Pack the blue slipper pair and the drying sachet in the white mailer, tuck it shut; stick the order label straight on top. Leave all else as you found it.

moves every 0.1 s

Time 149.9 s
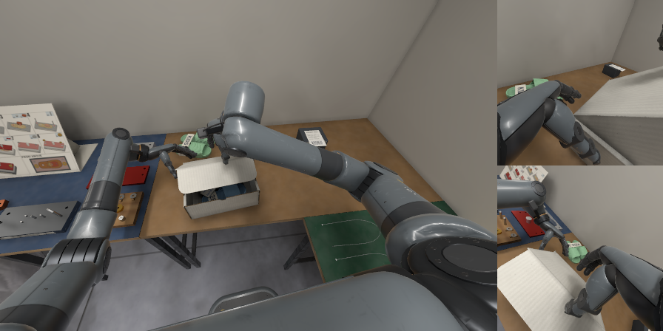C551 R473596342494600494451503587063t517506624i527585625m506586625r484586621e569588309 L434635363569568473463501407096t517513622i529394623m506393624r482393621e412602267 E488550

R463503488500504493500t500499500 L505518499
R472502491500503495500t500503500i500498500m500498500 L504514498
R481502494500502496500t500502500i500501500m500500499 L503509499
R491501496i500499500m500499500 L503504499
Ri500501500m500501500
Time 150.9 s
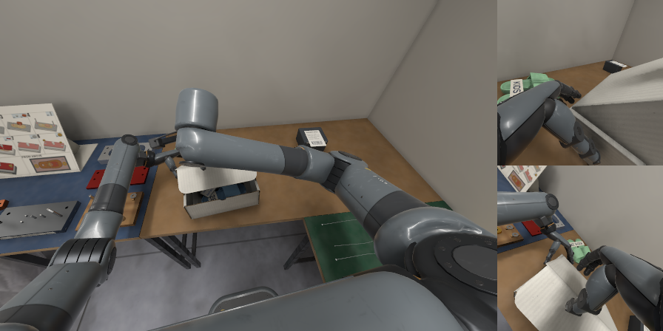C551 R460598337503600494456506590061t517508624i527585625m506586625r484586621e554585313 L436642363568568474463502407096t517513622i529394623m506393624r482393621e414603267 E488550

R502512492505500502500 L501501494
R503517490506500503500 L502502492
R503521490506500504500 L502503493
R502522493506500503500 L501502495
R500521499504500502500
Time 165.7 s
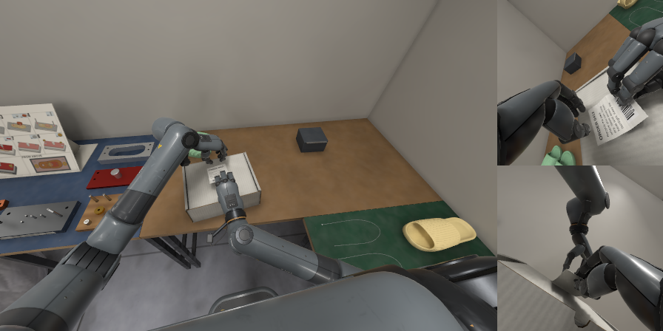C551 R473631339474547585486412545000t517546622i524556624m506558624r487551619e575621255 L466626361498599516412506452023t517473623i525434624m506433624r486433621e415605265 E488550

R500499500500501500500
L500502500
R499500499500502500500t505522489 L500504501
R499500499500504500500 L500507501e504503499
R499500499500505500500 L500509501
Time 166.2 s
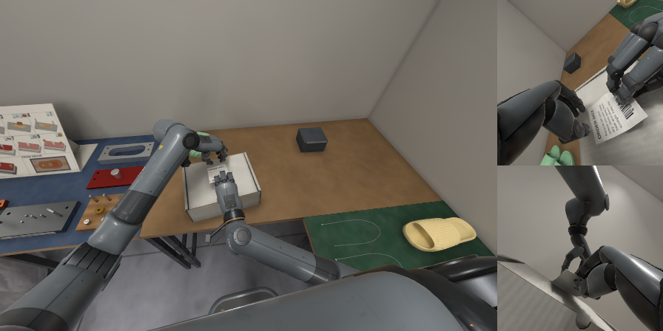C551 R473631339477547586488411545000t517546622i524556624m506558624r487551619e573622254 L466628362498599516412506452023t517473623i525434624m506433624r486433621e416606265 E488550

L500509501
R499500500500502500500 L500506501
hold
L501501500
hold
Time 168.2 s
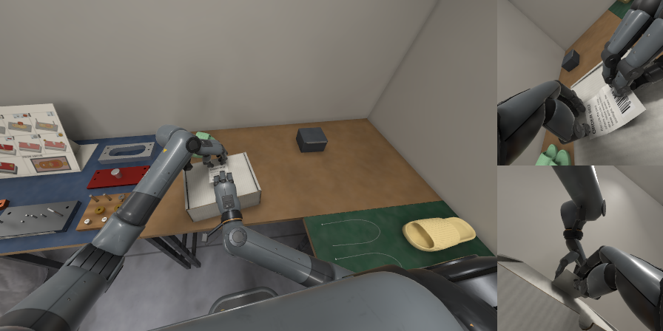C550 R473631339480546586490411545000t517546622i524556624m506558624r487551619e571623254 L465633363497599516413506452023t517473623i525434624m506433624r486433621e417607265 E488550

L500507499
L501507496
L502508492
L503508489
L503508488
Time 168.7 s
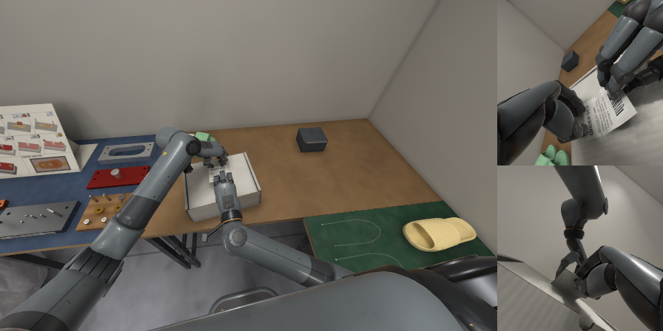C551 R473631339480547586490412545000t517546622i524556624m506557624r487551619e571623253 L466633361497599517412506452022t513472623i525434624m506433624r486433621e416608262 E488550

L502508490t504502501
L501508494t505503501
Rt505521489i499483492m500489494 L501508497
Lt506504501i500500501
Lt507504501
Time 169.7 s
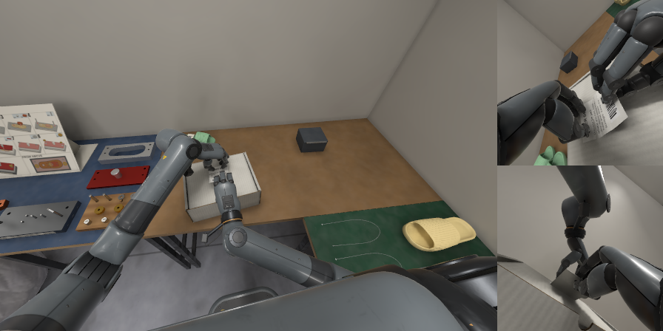C550 R473631339480546586490411545000t517544622i524557625m506558625r487551619e571623254 L467633359497599517412506452022t516472623i525434625m506433624r486433621e416609261 E488550

Rt500498499i500502499m500502499r500503500
Rt500497500i500503500m500503500r500504500 Lt506504501i500499500
Rt500489501i500505500m500505500r499508501
Rt500486501i500504500m500503500r499508501
Rt500486501m500501500r499506501
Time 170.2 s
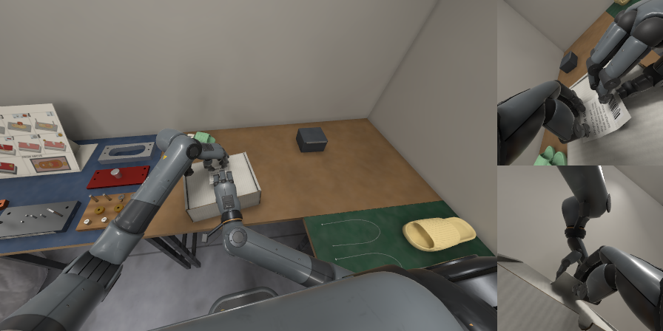C550 R473631339480546586490411545012t517534623i525562624m506563624r486560620e571623254 L467633359497599517412506452023t517473623i525433625m506433624r486433621e416609261 E488550

Rt500490500r500503501 Li500501500
R500500499t500494500
R501500496
R502499491t501500500r500501500
R504498486t500502500 L499509498
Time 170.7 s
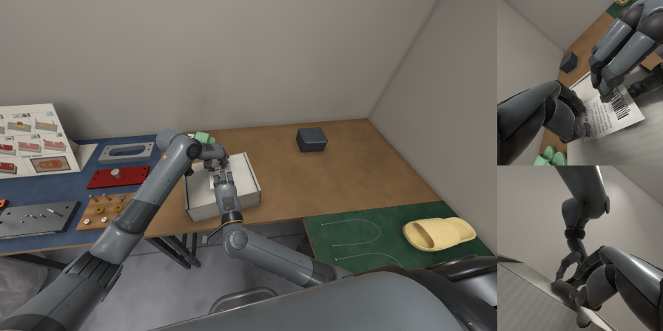C550 R473631337480546586490411545022t518524623i525563624m506563624r486563621e572622252 L467633358497599516412505452023t521473624i525434625m506433624r486433621e416609261 E488550

R508497482t499504500 Lt501503501
R513495480t499504500 L498508500t499504501
R521493483t498497500i501507500m500507500r499507500
R530492491e529489491 L498507500t496505501
R537493502e533485496 Lt495503501
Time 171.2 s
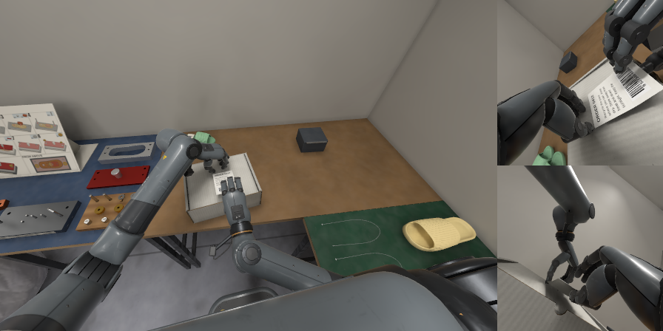C550 R482628329480546586490411545028t517524624i525568624m506568624r485569621e581619247 L467633358497599516413505452023t522473624i525434625m506433624r486433621e416609261 E488550

R539494514t499492499i501507500m500507500r499507500e532483500 Lt494504501
R534495518t499492499e527484501 L498507502t493503501
R525498514t500493499e519488501
R514499509r500501500 Lt493502500
R505500505 L497508502
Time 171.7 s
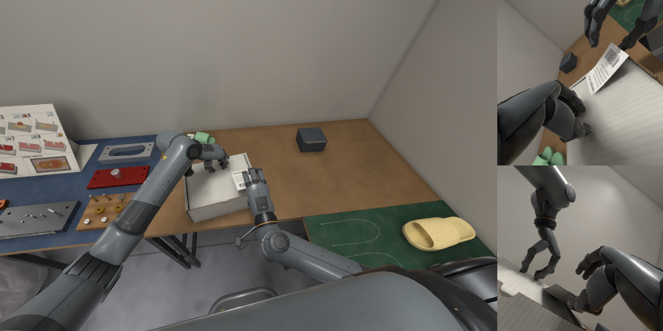C550 R498625335480546586490411545044t516515623i526575624m506575624r485575621e594612247 L467633358497599516413505452023t518473624i525434625m506433624r486433621e416609261 E488550

Rt501501500 Lt495503500
hold
Rt500502501
Rt500502501 Lt496503500
Rt500503501
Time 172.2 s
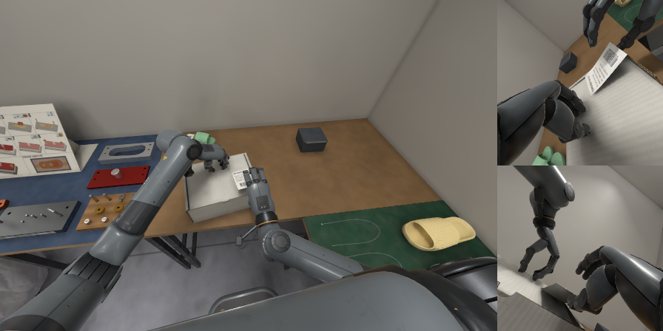C550 R498625335480546586490411545042t517516623i526575624m506575624r485575621e594612247 L467633358497599516413505452023t516473624i525434625m506433624r486433621e416609261 E488550

R499502503
R499502504t500502500
hold
Rt500501500
Lt497502500
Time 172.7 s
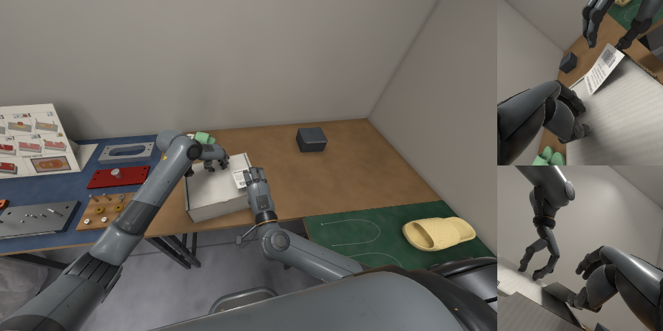C550 R498625336480546586490411545040t517519624i526575624m506575624r485575621e594612247 L467633358497599516413505452023t516473624i525434625m506433624r486433621e416609261 E488550

Lt498502500
R498501501 L497504503
R495501501 L496501505
R491501500 L496495508
R488500498 L496488510t500502501
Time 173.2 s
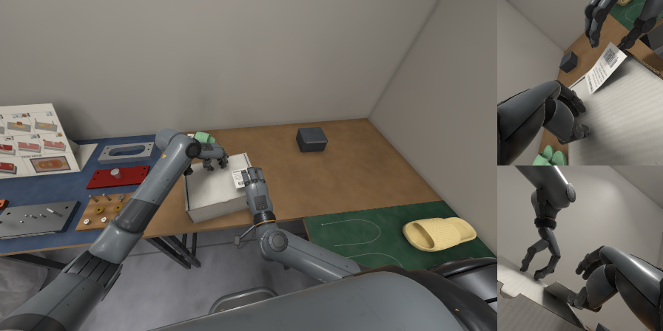C551 R496626335480547586490412545039t517519624i526575624m506575624r485575621e592613247 L466633359497599515413505452025t514475623i525434625m506433624r486433621e416608262 E488550

R485500497 L497485509t502499500
R483501498 L497488506
R482501499 L498493504t502498500
R481501499t500499499
R480501500
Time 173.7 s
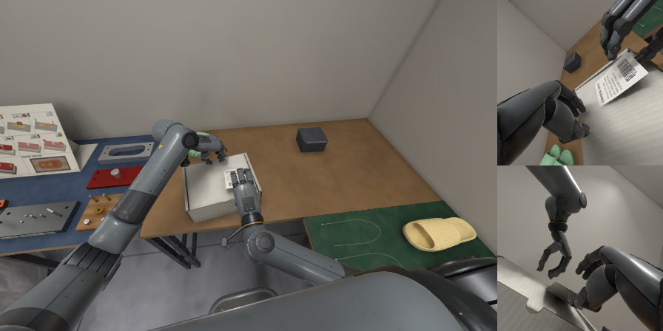C551 R488626334481547586490412545039t517519624i526575624m506575624r485575621e585618248 L465628362498599516412506452024t516474624i525434625m506433624r486433621e416606265 E488550

R481501501
R483501502
R484502505
R486502507
R487501507t500500501
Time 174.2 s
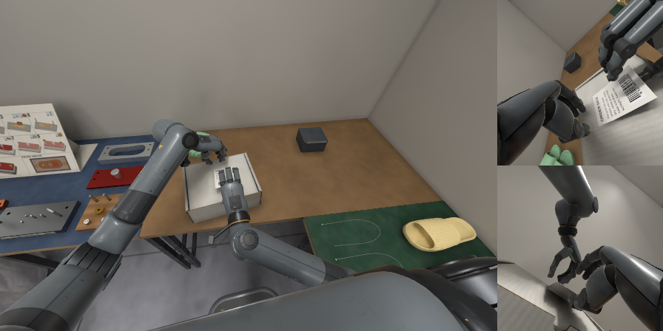C551 R478627336480546586490411545040t517518623i526575624m506575624r485575621e576621251 L465628362498599516412506452023t517473624i525434625m506433624r486433621e416606265 E488550

R490501506
R493501504
R496501502
hold
hold
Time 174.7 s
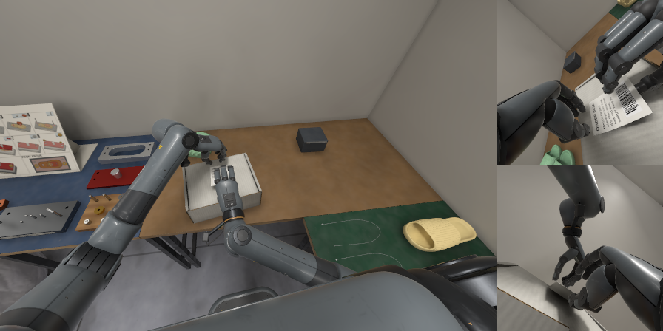C551 R474627338480547586490412545040t517518624i526575624m506575624r485575621e573622253 L465628362498599516412506452023t517473624i525434625m506433624r486433621e416606265 E488550

Rt500501500
hold
hold
R501499498
hold
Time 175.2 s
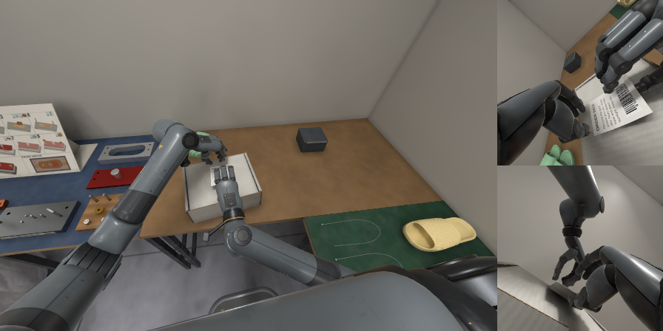C551 R474627338480547586490412545039t517519624i526575624m506575624r485575621e573622253 L465628362498599516412506452023t517473624i525434625m506433624r486433621e416606265 E488550

R501499499
hold
hold
R501500500 L501501500
R502500500500498500500t500500499 L501503501
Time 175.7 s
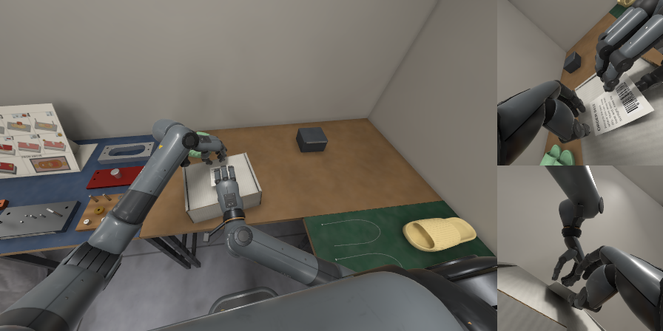C551 R475627338480547586490412545039t517519624i526575624m506575624r485575621e573622252 L465628362498599516412506452023t517473624i525434625m506433624r486433621e416606265 E488550

R503500501500496500500 L502506501
R504500501500496500500 L503507502
R503500501500496500500t499499500 L503506502
R503500500500497500500 L502504501
R501500500e505497504 L501502500
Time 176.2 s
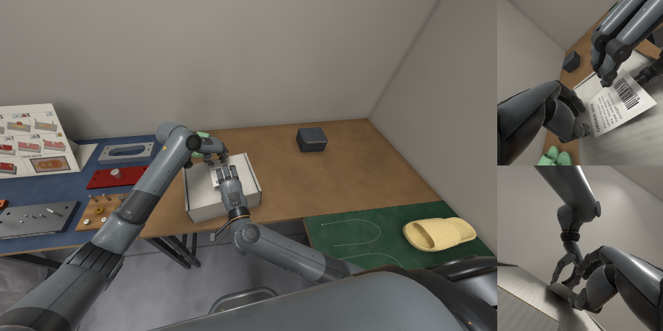C551 R476627338475547585487412545040t516518623i526575624m506575624r485575621e578620253 L466631363498599516412506452023t517473624i525434625m506433624r486433621e417606265 E488550

hold
hold
hold
Rt501500500 L500503499
Rt501500500 L501507498
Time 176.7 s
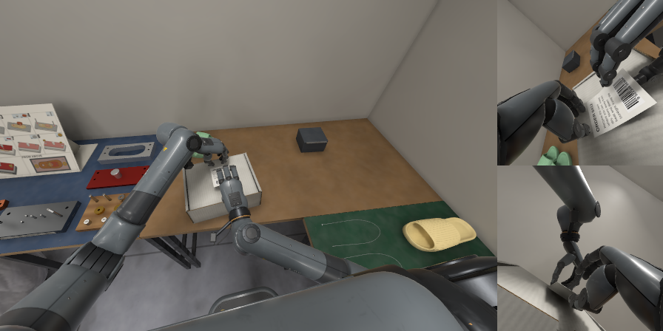C551 R476627338474547585486412545040t516518623i526575624m506575624r485575621e578620254 L467632363498599516412506452023t517473624i525434625m506433624r486433621e417606265 E488550

Rt501500501 L501508498
L500507498
hold
L500506499
Rt500501500 L500506500t502501500
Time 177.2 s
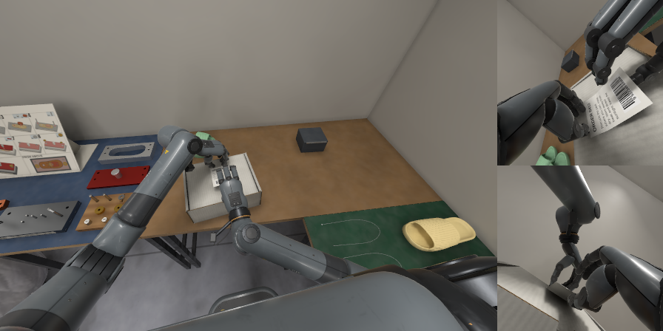C550 R476627338474547585486411545040t517518624i526575624m506575624r485575621e578620255 L467633363497599516412506452022t515472623i525434625m506433624r486433621e417607265 E488550

hold
hold
L499507500t503501500
hold
Rt499500499 L499508500t503501501
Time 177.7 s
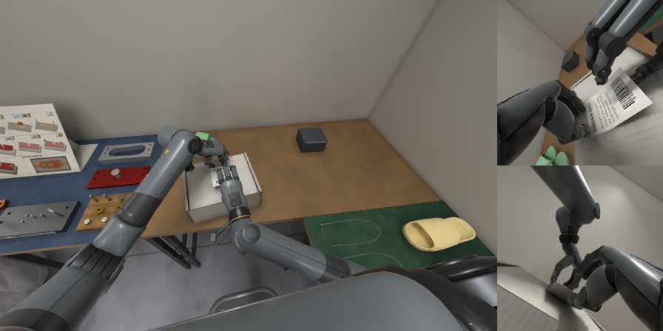C550 R476627338474546585486411544040t517519624i526575624m506575624r485575621e578620255 L467633363497599516412506452023t516473623i525434625m506433624r486433621e417607265 E488550

hold
L500509500499500500500i500499500
hold
Lt503501501
L500509499
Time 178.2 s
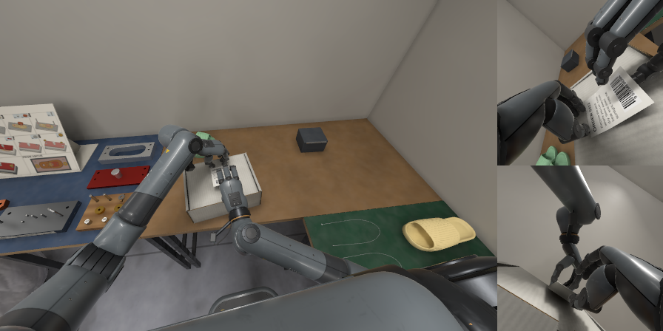C550 R476627339474546585487411544040t517518623i526575624m506575624r485575621e578620255 L467633363497599516412505452023t516473623i525433625m506433624r486433621e417607265 E488550

L500509497
L501509494
L502510491t504502501i500501500
L503510488
L503510487
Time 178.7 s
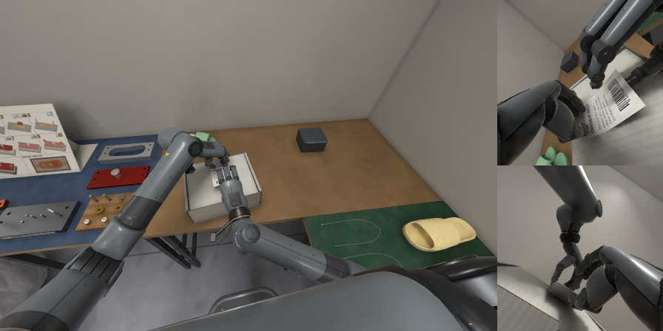C550 R476627338474547585486411545040t516518623i526575624m506575624r485575621e578620255 L468633360497599517412505452022t515472623i525434625m506433624r486433621e417608263 E488550

L503510487t506503501
Rt501500500 L503511487t506504501
L503511487
L502511489t507505501
L501510492i500499500
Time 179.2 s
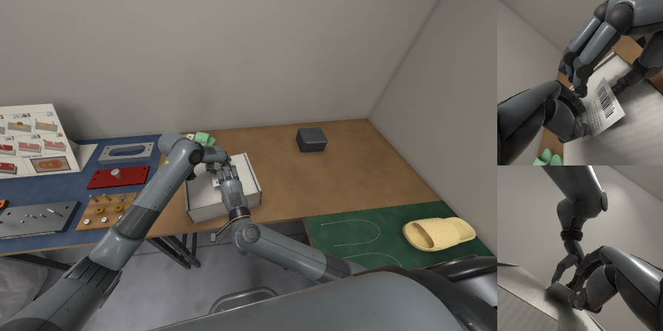C550 R476627338474546585487411544040t517518623i526575624m506575624r485575621e578620255 L469634355497599517412505452021t515471623i525434625m506433624r486433621e416610259 E488550

L500510494
L500510496t507506501
hold
hold
R501500498 Lt507506502
R501499496
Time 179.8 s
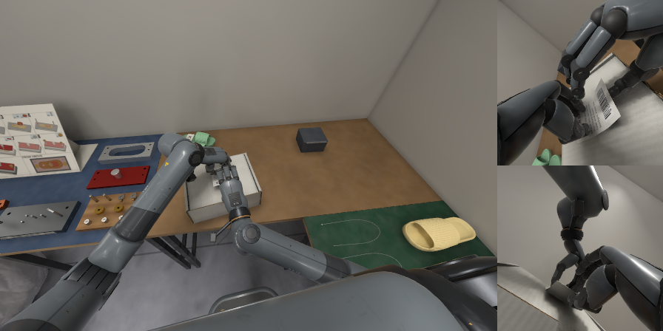C550 R476627338474547585487411545040t517518623i526575624m506575624r485575621e578620254 L470634354497599517412505452022t517472623i525433625m506433624r486433621e416610258 E488550

R502499493 Lt506506502
R503499490
R504499489 Lt506507501
R504499489
R503500491 Lt505507501
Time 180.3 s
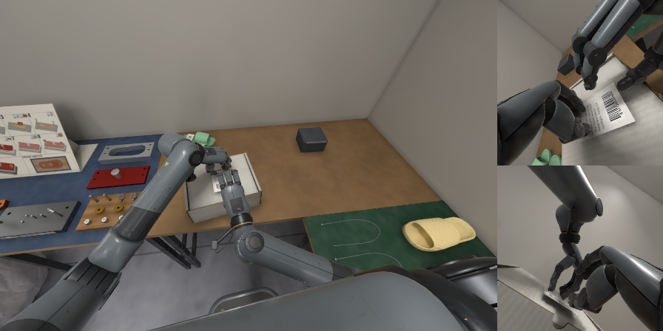C550 R478626332474547585486412545040t517518623i526575624m506575624r485575621e581619251 L470634354497599516412505452023t518473623i525433625m506433624r486433621e416610258 E488550

R501499495
R500500498
Lt504506502
hold
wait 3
R499501502 L499510498t503507501
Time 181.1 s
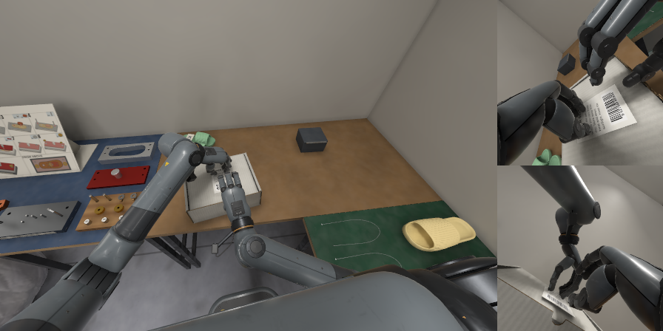C550 R479626331474547585486411544040t517518623i526575624m506575624r485575621e582619250 L470633354497599516412505452023t518473624i525433625m506433624r486433621e416610259 E488550

hold
R499500502
hold
hold
R504499498 Lt503506502
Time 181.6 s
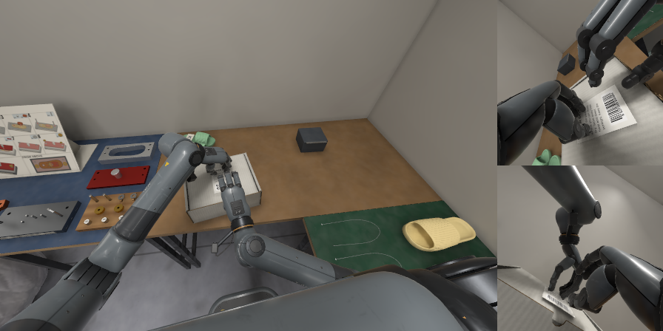C550 R479626331474547585486411544040t517518623i526575624m506575624r485575621e581619250 L470633354497599516412505452024t517473624i525433625m506433624r486433621e416610258 E488550

R509497494
R518495494
R527494498
R535495507 Lt503506501
R540495517
